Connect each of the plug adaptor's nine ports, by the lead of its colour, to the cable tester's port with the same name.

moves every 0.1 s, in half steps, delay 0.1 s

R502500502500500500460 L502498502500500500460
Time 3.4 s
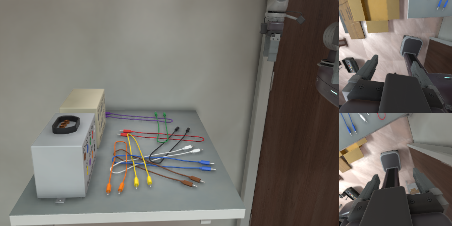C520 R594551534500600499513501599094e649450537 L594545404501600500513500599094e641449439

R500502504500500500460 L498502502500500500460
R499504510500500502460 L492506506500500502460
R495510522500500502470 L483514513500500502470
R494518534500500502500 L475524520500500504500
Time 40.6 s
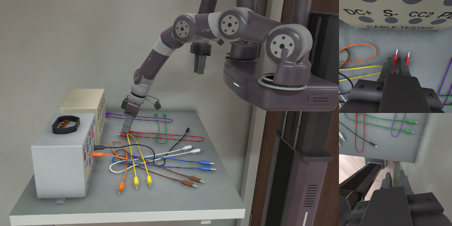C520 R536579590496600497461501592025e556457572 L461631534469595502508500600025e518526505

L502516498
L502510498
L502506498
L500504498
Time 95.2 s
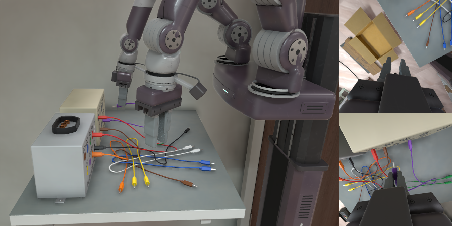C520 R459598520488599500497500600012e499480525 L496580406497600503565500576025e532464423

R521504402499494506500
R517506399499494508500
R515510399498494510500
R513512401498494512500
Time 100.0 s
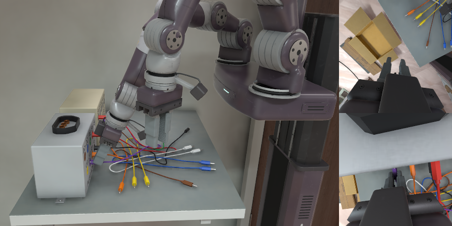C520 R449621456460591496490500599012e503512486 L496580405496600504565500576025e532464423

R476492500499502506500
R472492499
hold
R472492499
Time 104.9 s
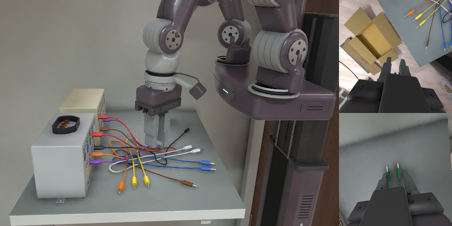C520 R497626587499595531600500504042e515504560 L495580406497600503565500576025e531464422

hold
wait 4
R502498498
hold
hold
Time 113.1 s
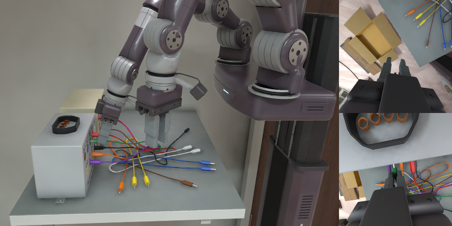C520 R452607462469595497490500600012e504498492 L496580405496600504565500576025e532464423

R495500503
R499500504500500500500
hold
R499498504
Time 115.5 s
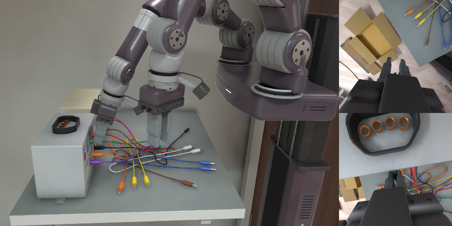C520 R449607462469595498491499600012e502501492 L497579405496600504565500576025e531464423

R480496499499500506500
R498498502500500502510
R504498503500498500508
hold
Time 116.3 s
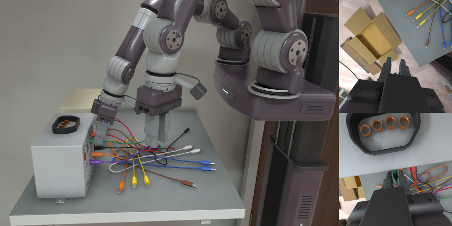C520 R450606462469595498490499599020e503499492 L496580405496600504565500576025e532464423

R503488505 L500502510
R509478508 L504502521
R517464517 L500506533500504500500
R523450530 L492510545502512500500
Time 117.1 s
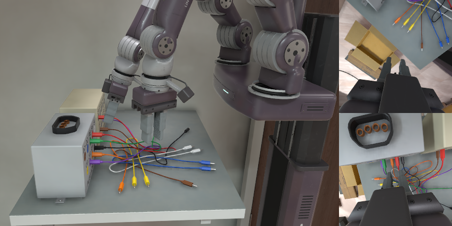C520 R457591477469595497489500599020e510480503 L491585424496600507585499553025e526466430

R539460602503486494500 L489522598509568506500
R539466604503482492500 L497524599510570504500
R539470606502478490500 L507524603510570502500
R537474606502476490500 L515524604512568502500
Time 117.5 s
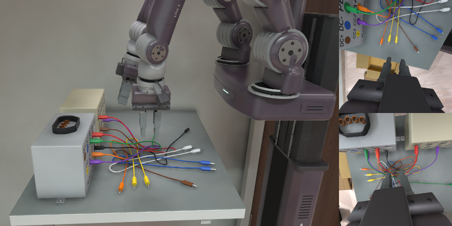C520 R464584496473596494478500598025e513471513 L490590442500599514599499512025e521469437

R535476605504472490500 L528526606512568500500
R534478607506470491500 L539526606510568500500
R536482610506468489500 L553528605511568498500
R536486610506468489500 L564532602511568496500
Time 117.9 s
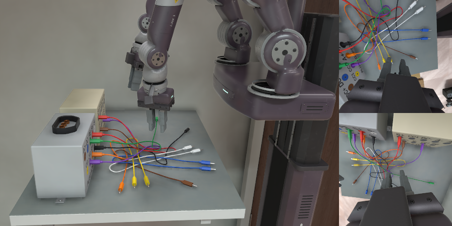C520 R472579521482598491455499589025e518463531 L498597467510598518590499456025e518476452

R536488610506466489500 L574536598509568495500
R534490609508466489500 L584540592509568495517
R533494605508466489500 L585546586509562493500
R530498597510468492500 L580552579507554493500
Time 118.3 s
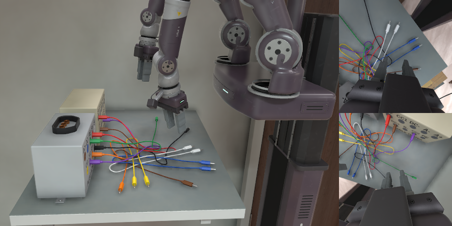C520 R478577544491599492434500575025e521461543 L514606487523596515559499419042e519484469

R525504581510472492500 L565556572505538495500
R519506564507478493500 L548560565505522497500
R513508543505484497500 L530558552504510499500
R510510522504490499500e494504509 L516552535e511554528
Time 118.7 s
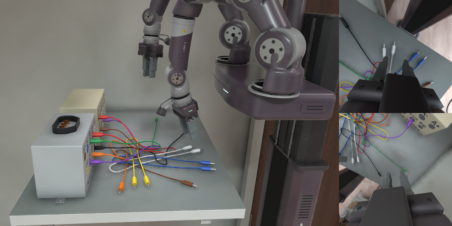C520 R482578559496600494423500563025e521462550 L525619501528595512541499409042e521496484

R507506509e488504508 L509542520e510544512
R504502501502500498500 L505530509e505530507
L502514502e500516502
Le500506500
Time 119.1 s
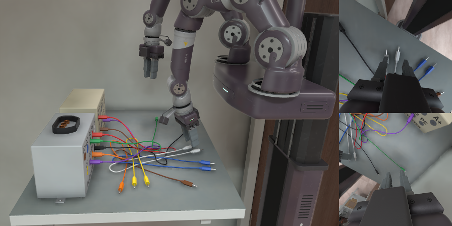C520 R483579560497600496422500562025e520463551 L526626504528595512541499409042e522504486

hold
hold
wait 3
R501496494
L501498496
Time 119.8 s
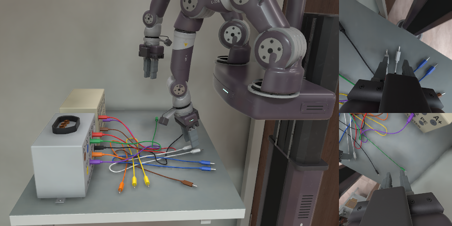C520 R483579560497600496422500562025e520463551 L525626504528595513541500409042e522503486

R503498496
hold
hold
L506500499500500500483
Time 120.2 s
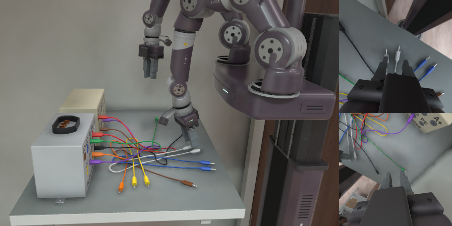C520 R483579559497600496422500562025e520463550 L525626504528595513541500409042e522503485

L509502497500498500500
Re498500500 L513504496500496500500e513506494
Re498500502 L515510494500496502500e517512493
Re498500500 L515518496e515520494
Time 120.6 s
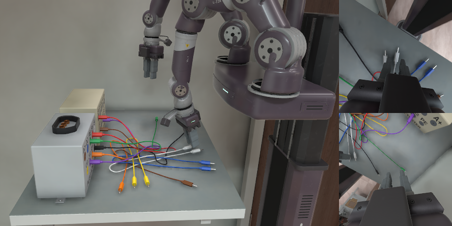C520 R483579559497600496422500562025e520463551 L527628503528595513543500410025e524505485

Re500498500 L511524498500498500500e509528495
L506526499
L502524498
L502516498
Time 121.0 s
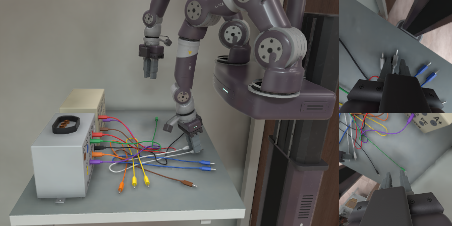C520 R483579559497600496422500562025e519463551 L529633503528595513544499410025e525510485

Re500500500 L502508498e505512493
L502504498
hold
hold
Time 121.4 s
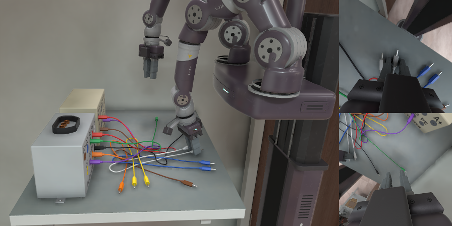C520 R483579559497600496422500562025e519462551 L529635503528595513544499410025e526512484

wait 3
L500504498502502500500
L500506498502504500475
hold
hold
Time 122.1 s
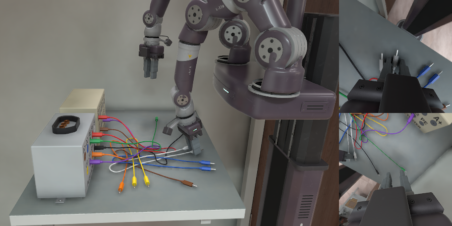C520 R483579559497600496422500562025e519462551 L529635502528595513543500410012e526512484

hold
hold
L497508504502502502500
hold
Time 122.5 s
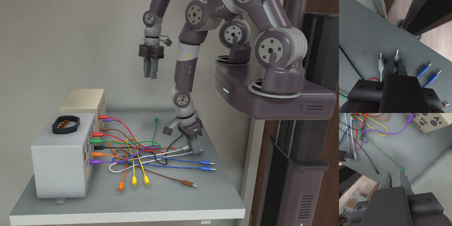C520 R483579559497600496422500562025e519463551 L529635503528595512542499409012e526512484

hold
L500492502
L500476500500498502500
L499454496
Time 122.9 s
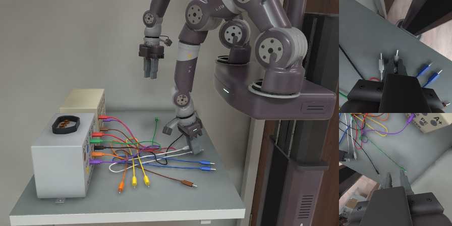C520 R483579559497600496422500562025e519463551 L529633503528595513542500409012e526510483

L493440493497498504500
L477430490494488509500
L463424490492472513500
L455434488489454514500
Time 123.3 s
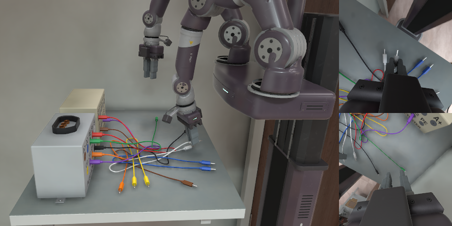C520 R483579559497600496422500562025e519462551 L525620502522597512548500413012e528496480

L451450488487440514500
L453462488488434512500
L457468489488430508500
L460474487489430506500
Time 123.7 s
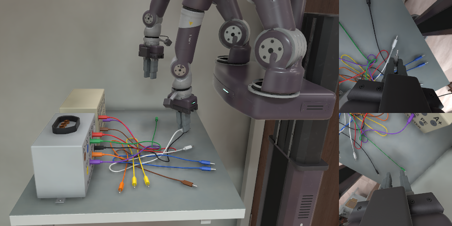C520 R483579559497600496422500562025e519462551 L514610500508599510581500442012e527486479

L462480485489432504500
L462482487491430503500
L462484487491430503500
L464486488492430501500
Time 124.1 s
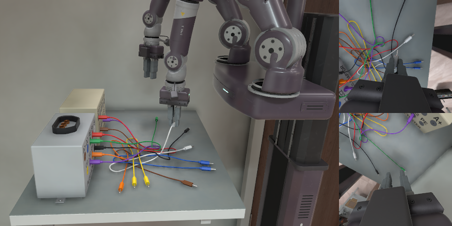C520 R483579559497600496422500562025e519462551 L505606498501600505599499490012e523482480

L464488488494430499500
L461488489496430499500
L461490489498428500500
L461492489500428502500
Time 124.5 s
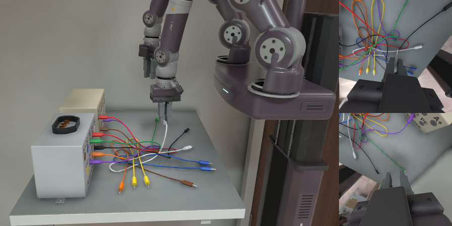C520 R483579559497600496422500562025e520462551 L497603495500600501592499540012e520481478

L461492489500430502500
L459494489502430502500
L457494489503430505500
L453496488505432507500
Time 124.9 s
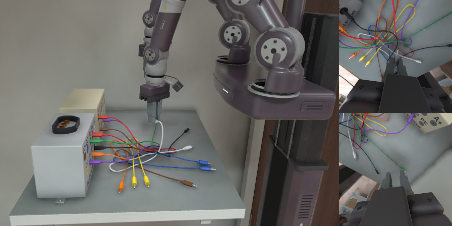C520 R483579559497600496422500562025e520462551 L488602493498600501558500581012e517482476

L449496487505432509500
L442498486502432513500
L434502484501434516500
L422508482502450523500
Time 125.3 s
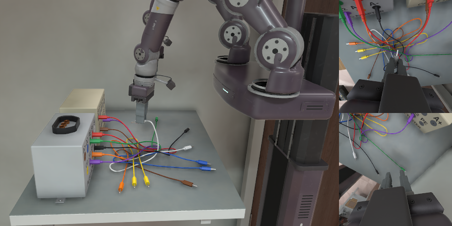C520 R483579559497600496422500562025e520462551 L475602491490599500512501599012e513485474

L414510481501468529500
L424514483500484526500
L439514487499494520500
L459514493498500512500
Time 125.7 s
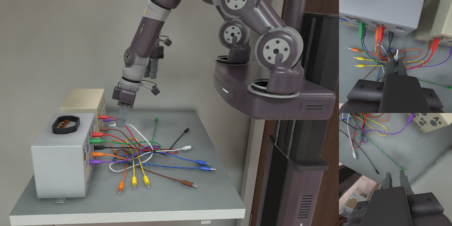C520 R483579559497600496422500562025e520462551 L459606487474596497490500600012e509492472

L476512496499500506500
L490506496499500504500
L498500498
hold
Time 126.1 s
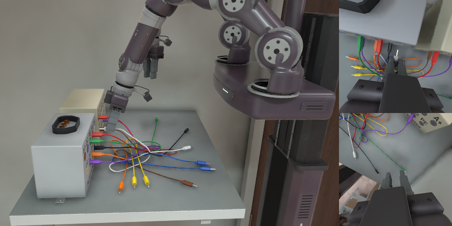C520 R483579559497600496422500562025e520462551 L454608487469595496490500599012e508495472

hold
hold
L494496497502502500500
L488494498
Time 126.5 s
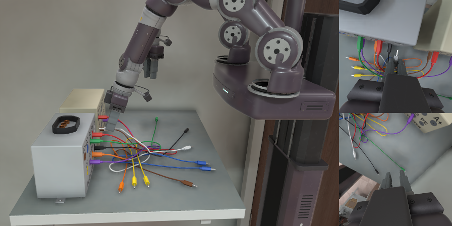C520 R483579559497600496422500562025e520462551 L453608487469595497490500600012e508495472

L486494498
L488496498
L490498498
L494500497
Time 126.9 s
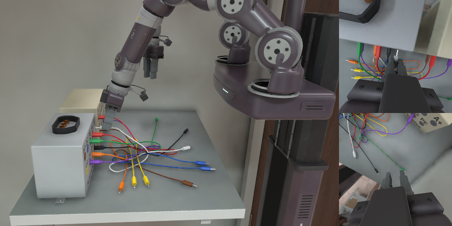C520 R483579559497600496422500562025e520462551 L450607487470595497491500600012e506496472

L492500497
L489500496
L485500495
L480500497
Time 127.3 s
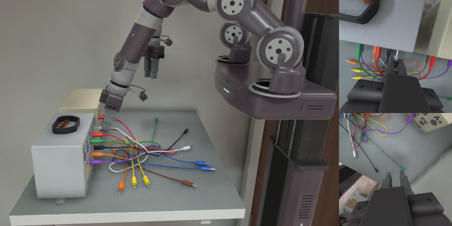C520 R483579560497600496422500562025e519462551 L450607486470595497491500600012e506496472

hold
hold
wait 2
L482500497
L486498498
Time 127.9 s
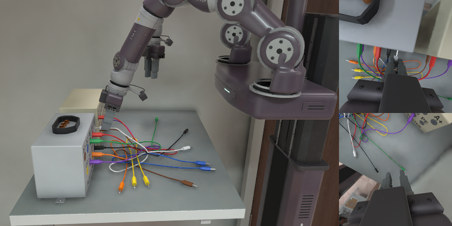C520 R483579559497600496422500562025e519462551 L450607486471596497491500600012e505496472

L488498498
L488496498
L490496498
hold
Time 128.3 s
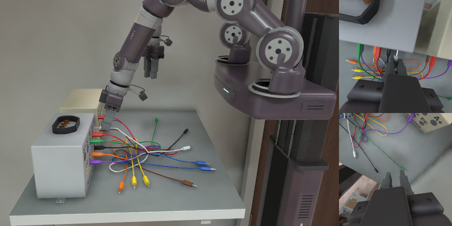C520 R483579559497600496422500562025e519462551 L450607486471596497491500600012e506496472

L492498499
hold
L492496497
L493494495
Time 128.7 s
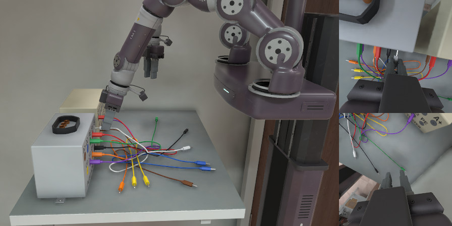C520 R483579559497600496422500562025e519463551 L450607487470595497491500600012e506496472

L494494497
L494494499
L494496501
hold
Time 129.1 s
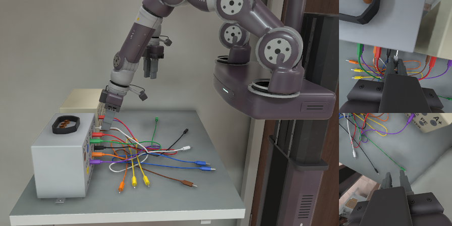C520 R483579559497600496422500562025e519462551 L450607486470596497491500600012e506496472

hold
L494498501
hold
L494500499
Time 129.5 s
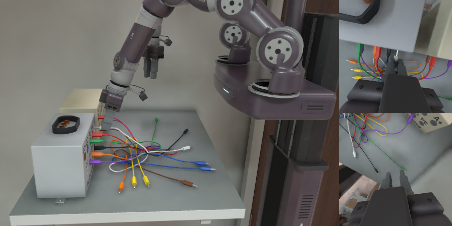C520 R483579559497600496422500562025e519462551 L450607487470595497490500600012e506496472

hold
L494502497
L494500497
L495498495
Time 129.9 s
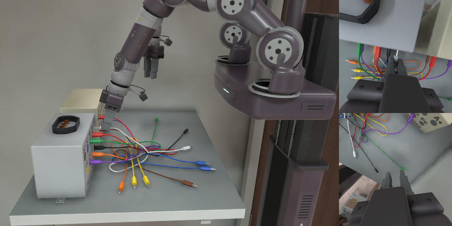C520 R483579559497600496422500562025e519463551 L450607487470595497491500600012e506496472

L495496493
hold
L498496498
L498494500
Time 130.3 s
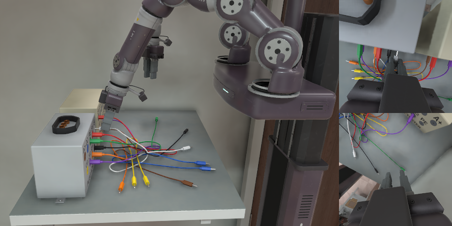C520 R482579559497600496422500562025e519462551 L449608486470595498491500600012e506496471

L500494500500500502500
L498496500499500504500
L496496497
L494496497500498502500
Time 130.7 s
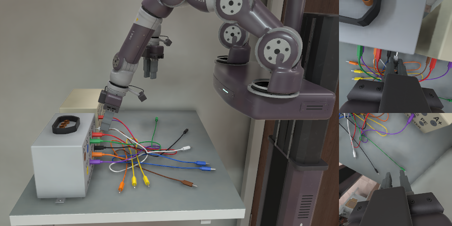C520 R483579559497600496422500562025e520462551 L449608486469595497490500600012e506496472

L492496497499498504500
L492496497499498504500
L492496497
L492498497499498504500
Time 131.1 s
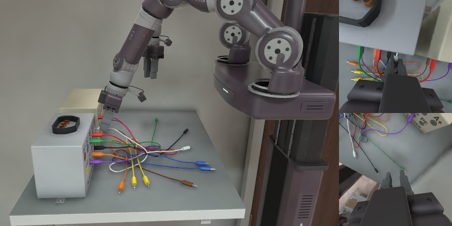C520 R483579559497600496422500562025e520462551 L449608486469595496490501599012e506497472

L492498497
L494496497
L494496497
hold
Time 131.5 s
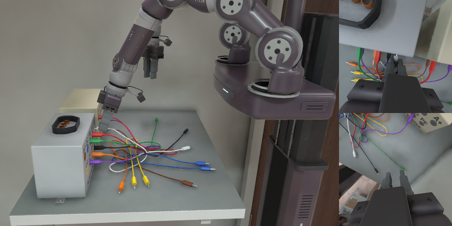C520 R483579559497600496422500562025e519462551 L448608486468595495489501599012e505497472

L494498497
hold
L492498497
L492498497499498504500
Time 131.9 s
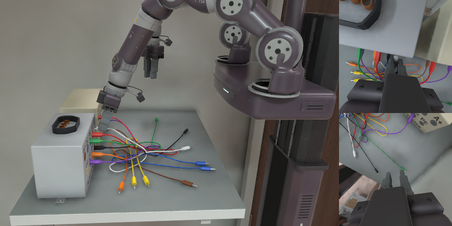C520 R483579559497600496422500562025e519462551 L447608486468595495489501599012e505498472

L490498496
L490496496
hold
L489496496
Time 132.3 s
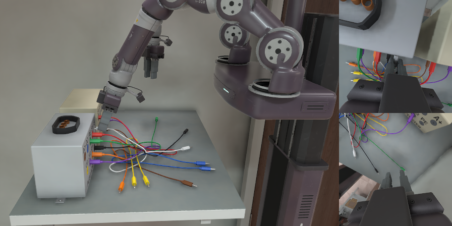C520 R483579559497600496422500562025e519462551 L447608486468594495489501599012e505498472

L500500498500500500500
hold
hold
hold
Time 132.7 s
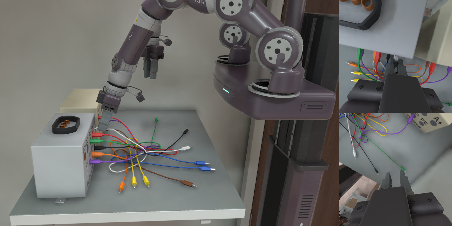C520 R483579559497600496422500562025e519462551 L447608486468594495489501599012e505498472

hold
L494498497
L490496496
L485496495500500502500
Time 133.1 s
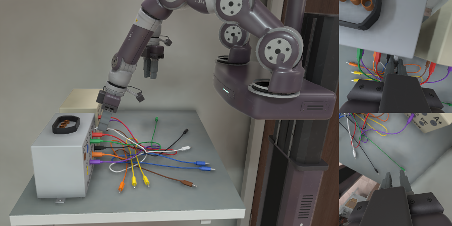C520 R483579559497600496422500562025e519463551 L447608486469595495489502599012e505498472

L481496495
L476496496501500506500
L472494495
L472494495
